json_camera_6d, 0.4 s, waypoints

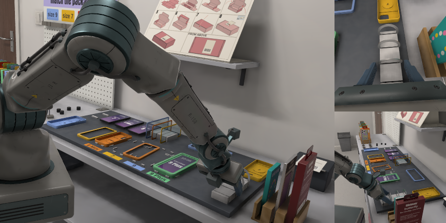R 167 209 878, 32 64 70, 79 23 -57, 64. Base. Camera 1223, 9 -96 -26
{"arm": {"position": [0.167, 0.209, 0.878], "rotation": [0.526, -0.733, 0.431, 0.790, 0.232, -0.568], "gripper": 0.064}, "base": [0.000, 0.000, 0.000]}

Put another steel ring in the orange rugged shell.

{"arm": {"position": [0.167, 0.199, 0.877], "rotation": [0.530, -0.730, 0.432, 0.787, 0.234, -0.571], "gripper": 0.052}, "base": [0.000, 0.000, 0.000]}
